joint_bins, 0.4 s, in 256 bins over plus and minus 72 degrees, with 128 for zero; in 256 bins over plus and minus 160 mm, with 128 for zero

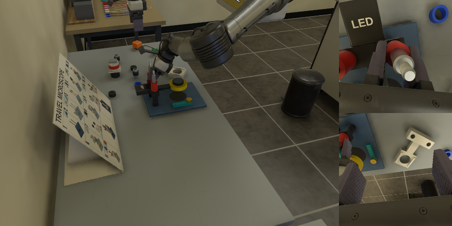R joints 80 29 -80 106 83 -97 76, 489 -83 296, 0 0 -100, 0 -100 0, 94. L joints 75 33 -112 117 31 -63 84, 462 82 122, 49 -18 -86, -35 -94 0, 26. Torso joints 389. Base. Camera 645 1016 694, -21 -74 -64, -96 27 -1

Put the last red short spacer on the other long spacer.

128 128 128 128 128 128 128 255 128 128 128 128 128 128 128 132 128 128 128 128
